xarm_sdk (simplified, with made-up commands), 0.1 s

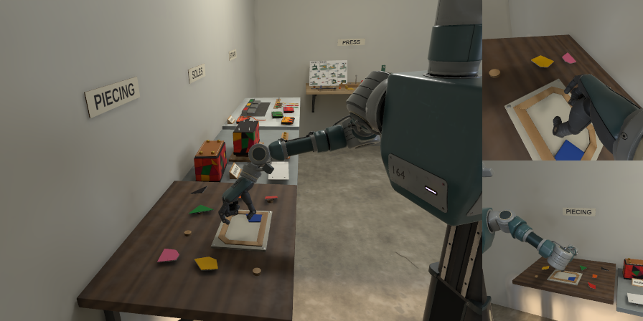R 306 -465 875, -3 22 -98, 99 12 0, 37, tips 15 11 113, 15 83 114, 7 43 74, -10 40 66, -22 39 60. Base. Camera 502 441 1446, -21 -91 -36, -97 24 -4
arm.set_servo_cartesian([306.5, -465.3, 875.4, -179.8, -12.7, 96.6])
arm.set_gripper_position(328)
arm.move_thumb(15.2, 11.2, 113.3)
arm.move_index(15.0, 82.9, 114.0)
arm.move_middle(6.6, 43.5, 73.9)
arm.move_ring(-9.8, 40.4, 65.7)
arm.move_little(-21.7, 38.7, 59.8)
base.move(0.0, 0.0, 0.0)

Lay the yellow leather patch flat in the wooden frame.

arm.set_servo_cartesian([330.1, -441.8, 877.0, -179.8, -12.8, 76.7])
arm.set_gripper_position(327)
arm.move_thumb(15.1, 11.1, 113.3)
arm.move_index(15.0, 82.9, 114.1)
arm.move_middle(6.6, 43.5, 74.0)
arm.move_little(-21.5, 38.7, 59.9)
